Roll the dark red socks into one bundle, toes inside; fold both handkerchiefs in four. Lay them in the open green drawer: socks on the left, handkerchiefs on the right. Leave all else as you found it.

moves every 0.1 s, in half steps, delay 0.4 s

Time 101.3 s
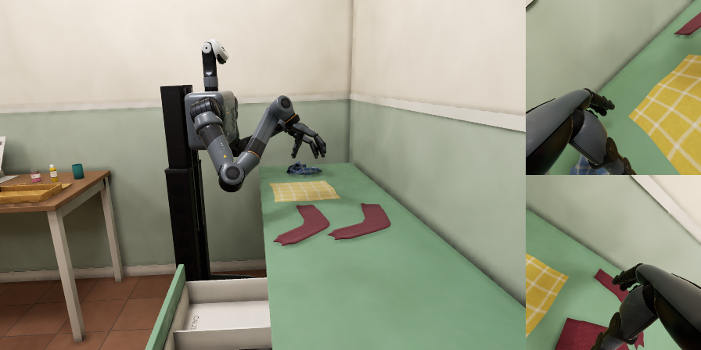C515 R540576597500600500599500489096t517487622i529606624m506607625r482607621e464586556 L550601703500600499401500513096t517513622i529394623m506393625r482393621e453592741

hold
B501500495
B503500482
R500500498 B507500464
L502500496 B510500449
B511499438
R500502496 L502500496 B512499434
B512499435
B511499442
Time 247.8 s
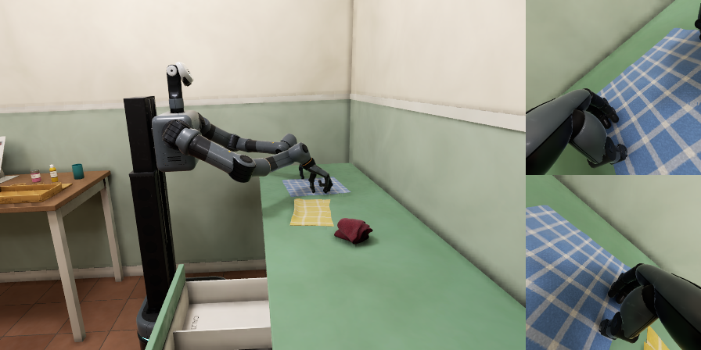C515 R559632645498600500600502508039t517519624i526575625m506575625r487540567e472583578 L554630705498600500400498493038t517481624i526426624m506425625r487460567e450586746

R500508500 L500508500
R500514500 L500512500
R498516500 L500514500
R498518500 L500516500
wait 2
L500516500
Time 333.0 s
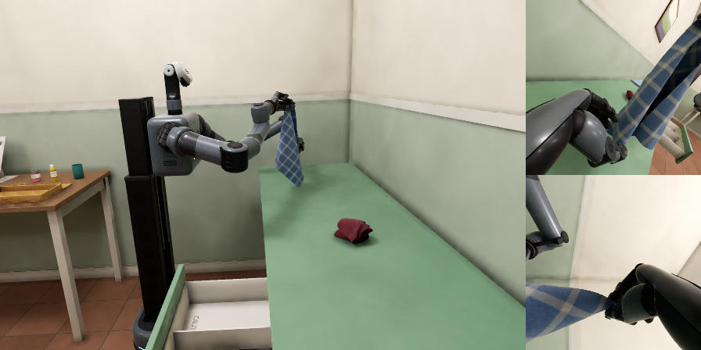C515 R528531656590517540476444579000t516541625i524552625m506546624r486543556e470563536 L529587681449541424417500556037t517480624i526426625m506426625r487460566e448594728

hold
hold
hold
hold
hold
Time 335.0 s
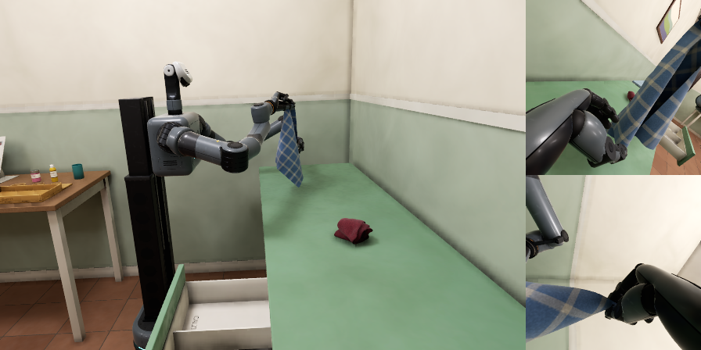C515 R528531656590518540476444579000t516541625i524552625m506546624r486543556e470563536 L529587682451541423415500553037t517480624i526426625m506426625r487460566e447595728

R506500505500526500500 L501510518500466500500
R508500505500530502500 L503510512500464500500
R508500505500534502500 L502512506500464500500
R508500503500534500500e522488544 L500510504500464500500
R508500505500534500500e522484550 L502510502500464500500
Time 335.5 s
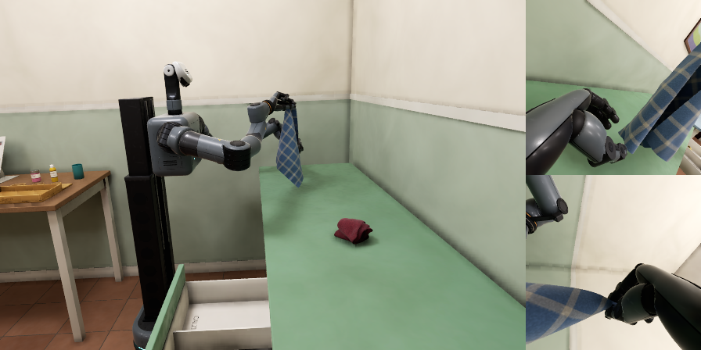C515 R530531656595517526488444582000t516541625i524552626m506546624r486543556e472562539 L530589687475541412404500527036t517479624i526427625m506427625r487460566e435600731

R508500505500532500500 L502512500500464498500
R508500505500532500500 L502514498500466498500
R506502505500530500500 L502512496498468500500
R504500504500526500500 L504508498498470500500
R506500503498520502500 L502508498500474500500
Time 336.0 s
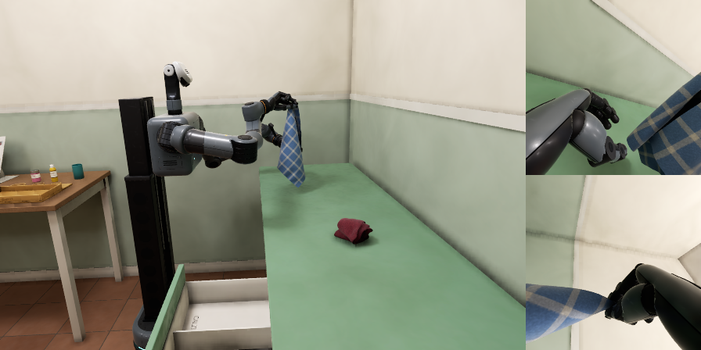C515 R532531657598518496514443581000t516541624i524553626m506546624r486543556e477560551 L532592689506541409400500493035t517479624i526427625m506427625r487460567e421606732

R504500502500514502500 L502506498500482500500
R502500502500510500500 L502504498500488498500
hold
R500500500500502500500
hold
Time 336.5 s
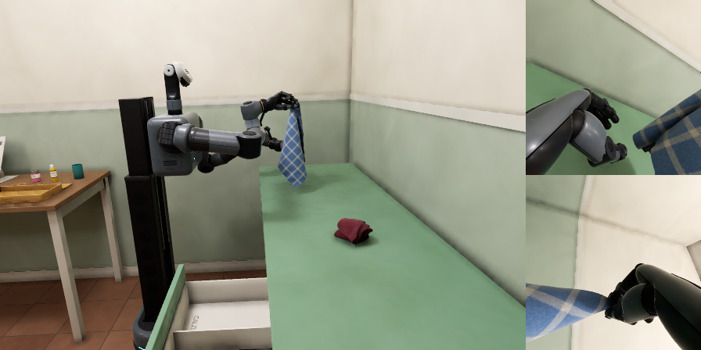C515 R534531657595518473533444576000t516541624i524553626m506546624r486543556e481558564 L534595688531541414406499466035t517479624i526427625m506427625r487460567e412611727

hold
hold
hold
hold
hold
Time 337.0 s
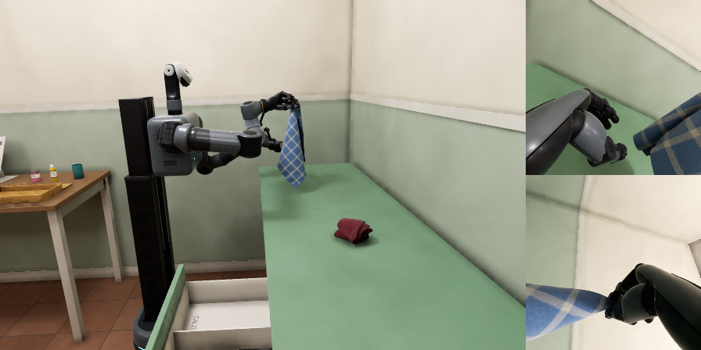C515 R534531657594518469535444575000t516541624i524553626m506546624r486543556e481558566 L534595688534540415407500463035t517479624i526427625m506427625r487460567e411613725

hold
hold
hold
hold
hold
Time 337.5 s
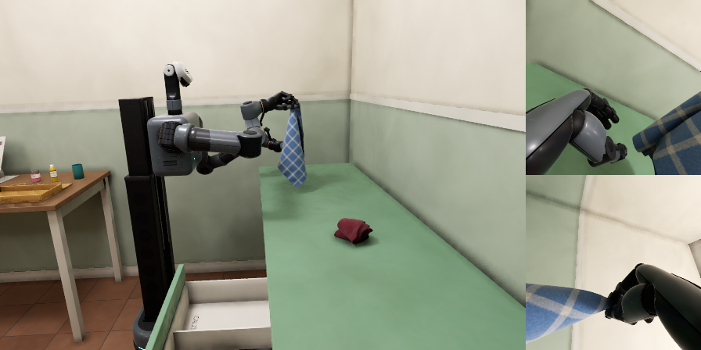C515 R534531657594518470535444575000t516541624i524553626m506546624r486543556e481558566 L534595688534541415407500463035t517479624i526427625m506427625r487460567e411613725

hold
hold
hold
hold
R500498498500496500500 L498496496500504500500t500502500i500498500m500498500
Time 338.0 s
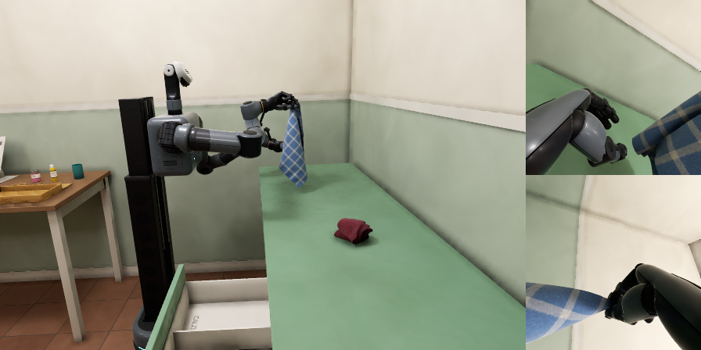C515 R534531657594518470535444575000t516541624i524553626m506546624r486543556e481558566 L534595688534541415407500463035t517479624i526427625m506427625r487460567e411613725

R498498498500490500500 L493490493500510502500
R498500496500484500500 L491484491500518502500t500502500
R496500496500478500500 L489480489500522500500
R498500494500472498500e487504445 L489478487500528500500
R496498494500468498500 L487474483500532500500
R496498494500468500500 L484472481500532500500
R496498494500468500500 L484472481500532500500
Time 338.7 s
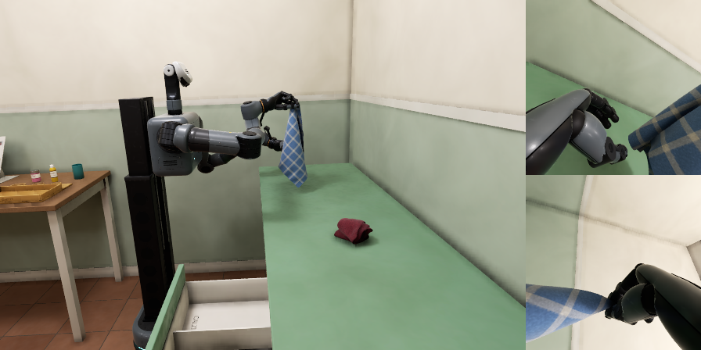C515 R534531657595518476530444577000t516541624i524553626m506546624r486543556e481558563 L533593687527541413405499470039t517481624i526425625m506425625r487460567e412611728

R498500494500466500500 L485470483500534500500
R498500494502466500500e478504450 L487472483500534500500
R498498494502468500500 L486474481500532500500
R500498494500470500500 L487474483502530502500
R500500496500474498500 L489476487500524500500
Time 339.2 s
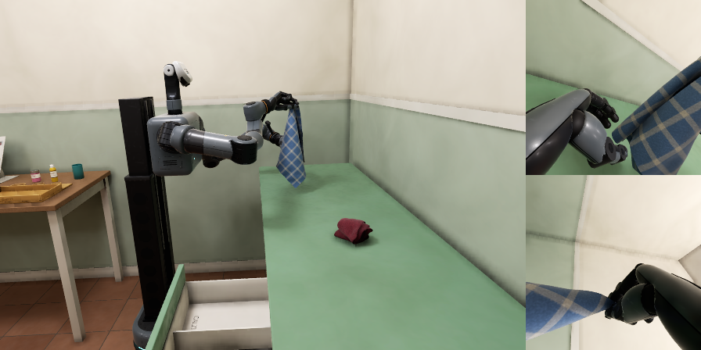C515 R533531657598518504507444583000t516541625i524553626m506546624r486543556e476560549 L528586682502541409400500498039t517481624i526425625m506425625r487460567e419605733

R500500496500480498500 L491482489500520500500
R498500498500484500500 L493488491500516500500
R498498498500490500500 L496492494500510500500
R500500500500496500500 L498496498
R500500500500498500500
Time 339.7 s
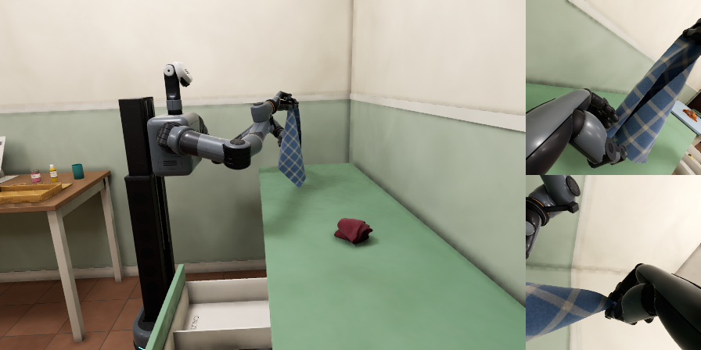C515 R532531656593518532483444581000t516541625i524553626m506546624r486543556e471562539 L523579678476541412403500526039t517481624i526425625m506425625r487460567e430600734

hold
hold
hold
hold
hold
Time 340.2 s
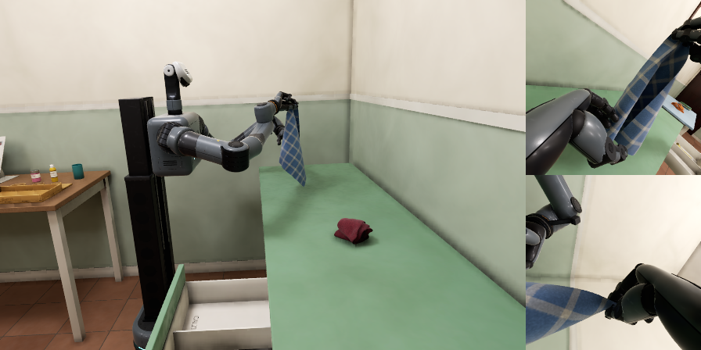C515 R532532656590518540476444579000t516541625i524553626m506546624r486543556e470563537 L522577676469541414406500534039t517481624i526425625m506425625r487460567e433599734

hold
hold
hold
hold
hold
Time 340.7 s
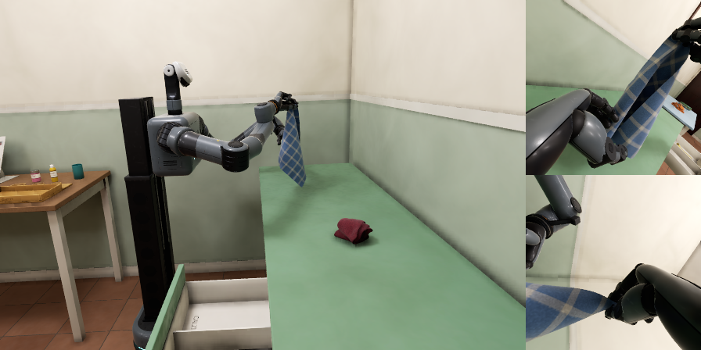C515 R532531656590518540476444579000t516541625i524553626m506546624r486543556e470563537 L522577676469541414406500534039t517481624i526425625m506425625r487460567e433599734

hold
hold
hold
hold
hold
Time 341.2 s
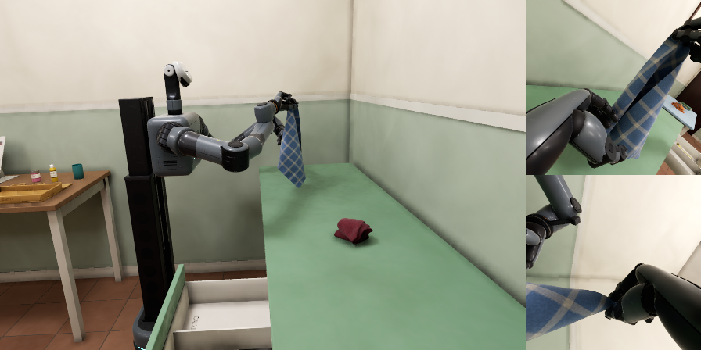C515 R532531656590518540476444579000t516541625i524553626m506546624r486543556e470563537 L522577676469541414406500534039t517481624i526425625m506425625r487460567e433599734

hold
hold
hold
hold
hold
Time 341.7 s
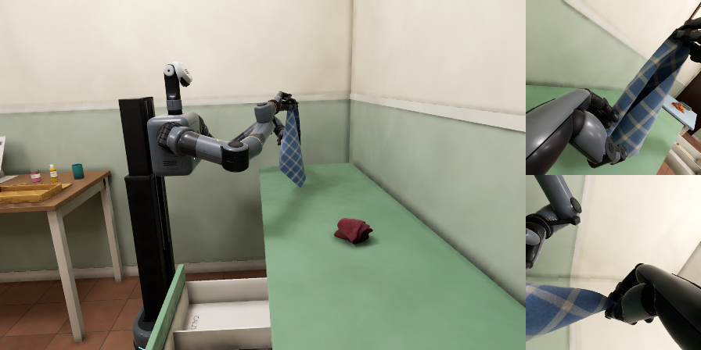C515 R532531656590518540476444579000t516541625i524553626m506546624r486543556e470563537 L522577676469541414406500534039t517481624i526425625m506425625r487460567e433599734

hold
hold
hold
hold
hold
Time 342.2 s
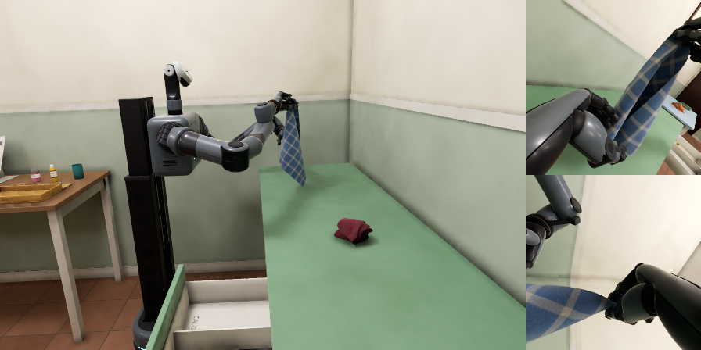C515 R532531656590518540476444579000t516541625i524553626m506546624r486543556e470563537 L522577676469541414406500534039t517481624i526425625m506425625r487460567e433599734

hold
hold
hold
hold
hold
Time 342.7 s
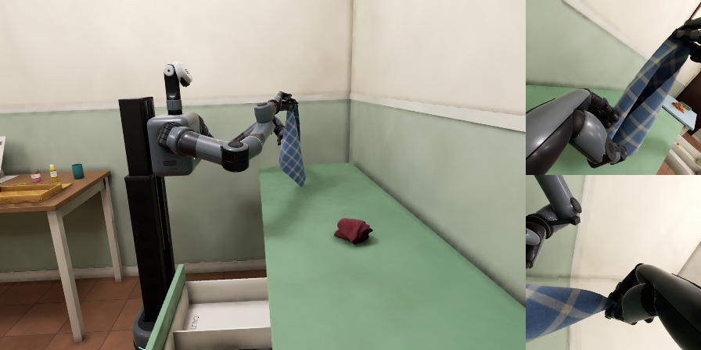C515 R532531656590518540476444579000t516541625i524553626m506546624r486543556e470563537 L522577676469541414406500534039t517481624i526425625m506425625r487460567e433599734

hold
hold
hold
hold
hold
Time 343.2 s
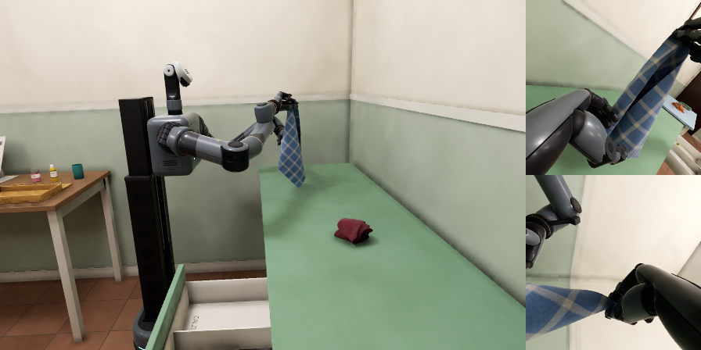C515 R532531656590518540476444579000t516541625i524553626m506546624r486543556e470563537 L522577676469541414406500534039t517481624i526425625m506425625r487460567e433599734

hold
hold
hold
hold
hold
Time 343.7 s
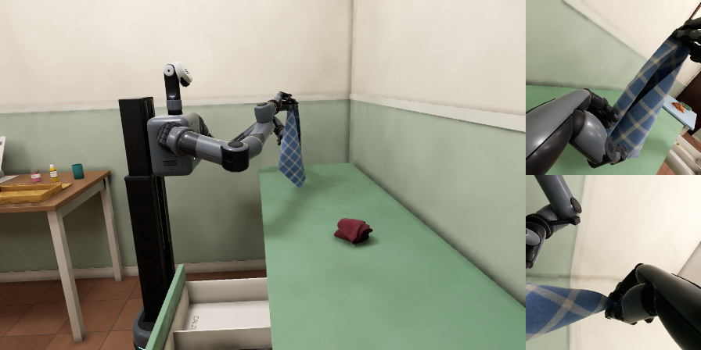C515 R532531656590518540476444579000t516541625i524553626m506546624r486543556e470563537 L522577676469541414406500534039t517481624i526425625m506425625r487460567e433599734

hold
hold
hold
hold
hold
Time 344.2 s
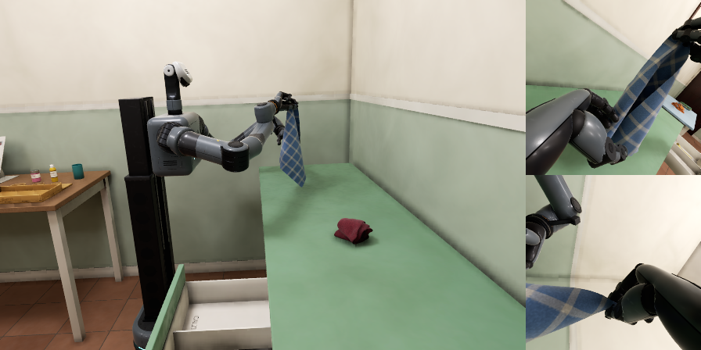C515 R532531656590518540476444579000t516541625i524553626m506546624r486543556e470563537 L522577676469541414406500534039t517481624i526425625m506425625r487460567e433599734

L497480490
L496462478500498500500
L496452472500496500500
L496454470500496500500
L499468466
L503484462
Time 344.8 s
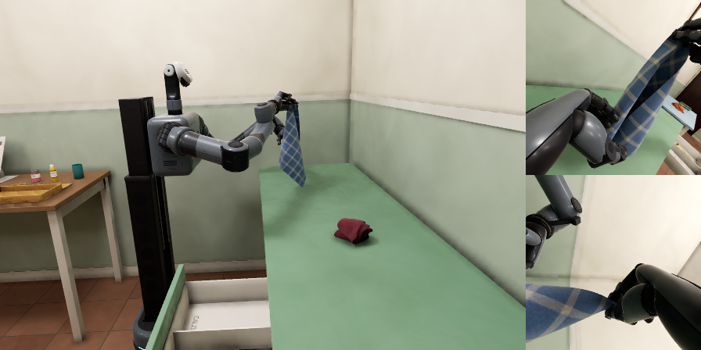C515 R532532656590518540476444579000t516541625i524553626m506546624r486543556e470563537 L522576676469541414406500534039t517481624i526425625m506425625r487460567e433599734

L503496462
L501500460498502500500
L495506462500506500500
L491514469500510500500
L494526478500514500500
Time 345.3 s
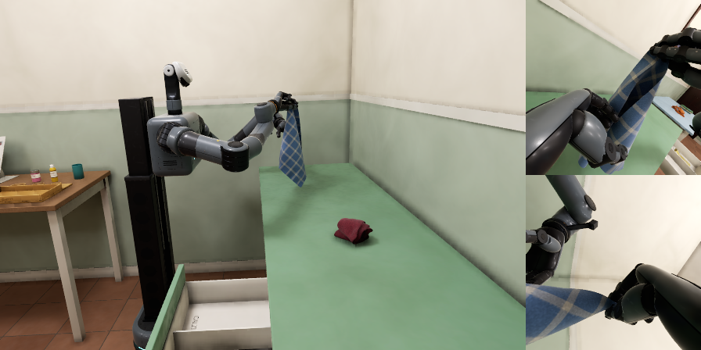C515 R532531656590518540476444579000t516541625i524553626m506546624r486543556e470563537 L521566667471541414405500532039t517481624i526425625m506425625r487460567e437596734

L499536490500516500500
L502544500500518500500
L502548504500518500500
L502550506500518500500
L504550506500518500500
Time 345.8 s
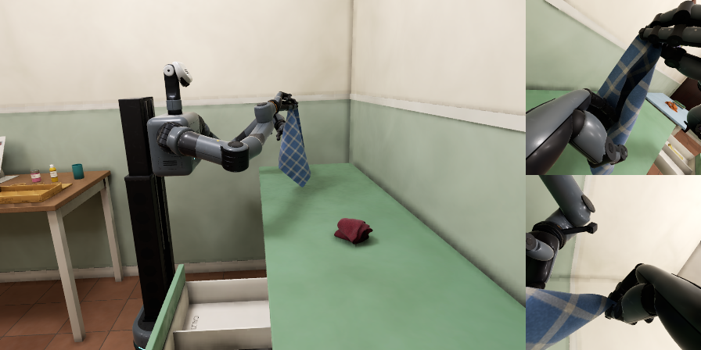C515 R532531656590518540476444579000t516541625i524553626m506546624r486543556e470563537 L520569658464541416408499539039t517481624i526425625m506425625r487460567e440597731

L504544504500516500500
L502534504500514500500
L500520502
L500506500
hold
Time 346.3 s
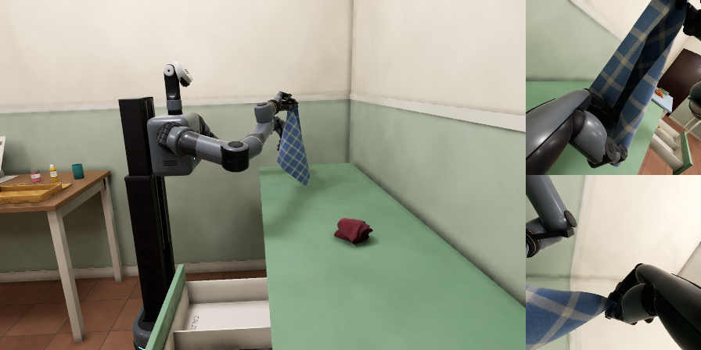C515 R532531656590518540476444579000t516541625i524553626m506546624r486543556e470563537 L521582659451541423416500554039t517481624i526425625m506425625r487460567e442599727

hold
hold
hold
hold
hold
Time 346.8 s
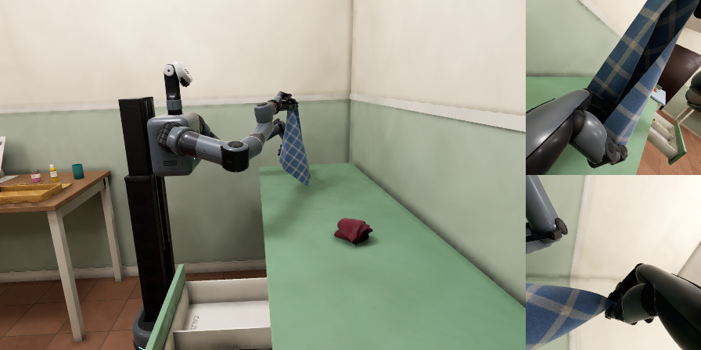C515 R532531656590518540476444579000t516541625i524553626m506546624r486543556e470563537 L521587659446540426419500559039t517481624i526425625m506425625r487460567e444599726

hold
hold
hold
hold
hold
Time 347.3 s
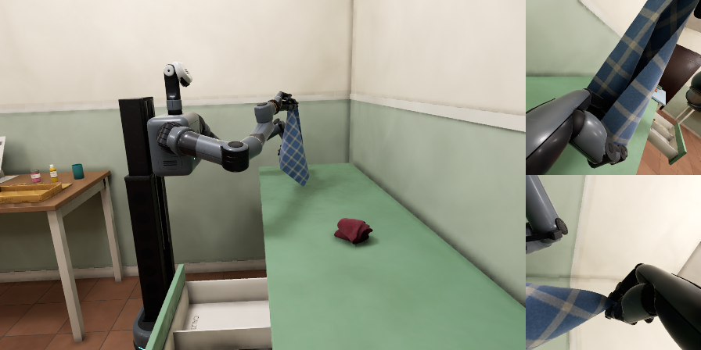C515 R532531656590518540476444579000t516541625i524553626m506546624r486543556e470563537 L521587659446541426419500559039t517481624i526425625m506425625r487460567e444599726

hold
hold
hold
hold
hold
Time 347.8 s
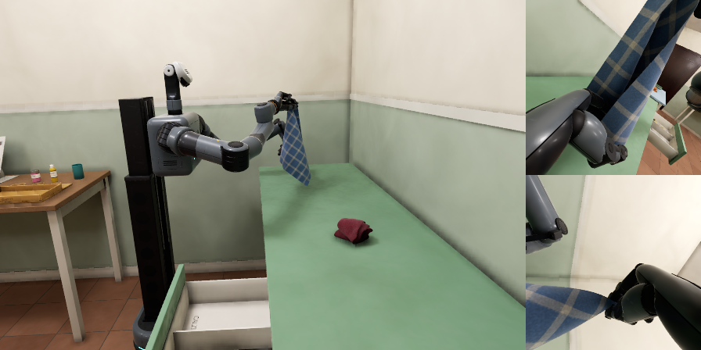C515 R532531656590518540476444579000t516541625i524553626m506546624r486543556e470563537 L521587659446541426419500559039t517481624i526425625m506425625r487460567e444599726

hold
hold
hold
hold
hold
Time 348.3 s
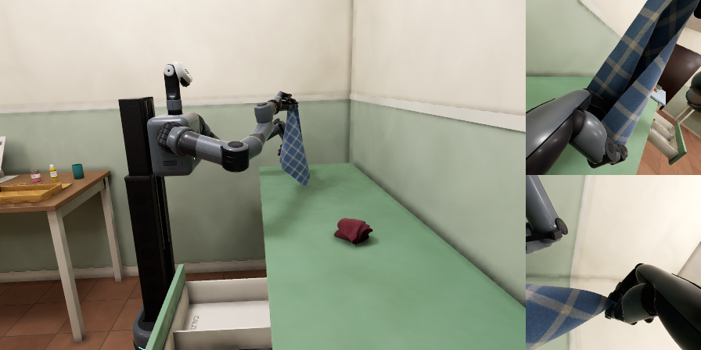C515 R532531656590518540476444579000t516541625i524553626m506546624r486543556e470563537 L521587659446541426419500559039t517481624i526425625m506425625r487460567e444599726

hold
hold
hold
hold
hold
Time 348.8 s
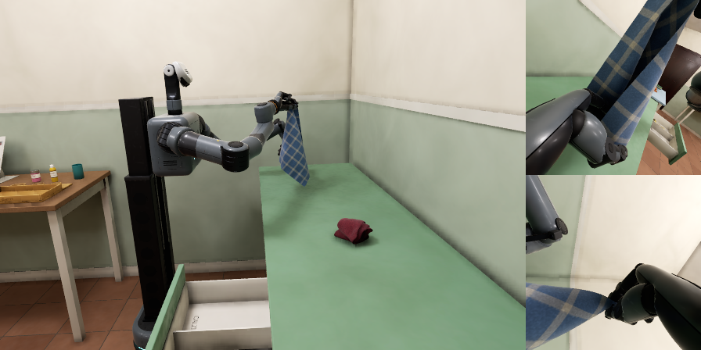C515 R532531656590518540476444579000t516541625i524553626m506546624r486543556e470563537 L521587659446541426419500559039t517481624i526425625m506425625r487460567e444599726

hold
hold
L504502506
L509502513t500496500i500503500m500503500
L511500515t500494500i500505500m500506500
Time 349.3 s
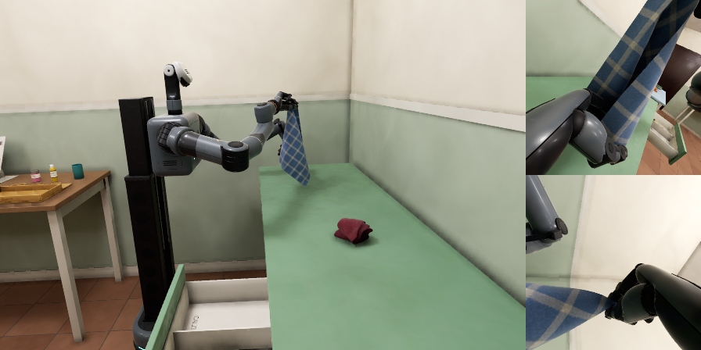C515 R532531656590518540476444579000t516541625i524553626m506546624r486543556e470563537 L521587659446541426419500559039t517481624i526425625m506425625r487460567e444599726

L509500513t500494500i500505500
L505502510t500495500i500505500m500506500
Lt500495500i500505500m500506500
Lt500496500i500505500m500506500
Lt500496500i500505500m500506500
